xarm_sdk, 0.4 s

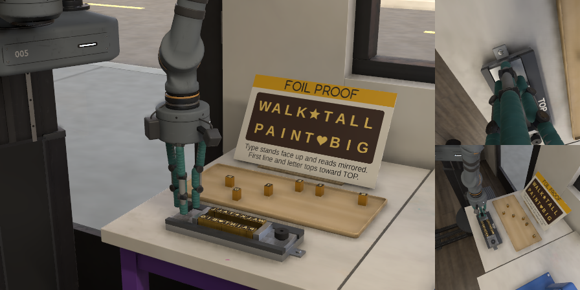R 338 206 47, 0 1 -100, -71 70 1, 24. Camera 1333 -431 587, -77 55 -34, 58 81 -1
arm.set_servo_cartesian([337.6, 206.1, 46.6, 179.7, 0.3, -134.4])
arm.set_gripper_position(163)

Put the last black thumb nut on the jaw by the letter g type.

arm.set_servo_cartesian([337.7, 206.3, 43.7, 179.7, 0.4, -134.4])
arm.set_gripper_position(126)
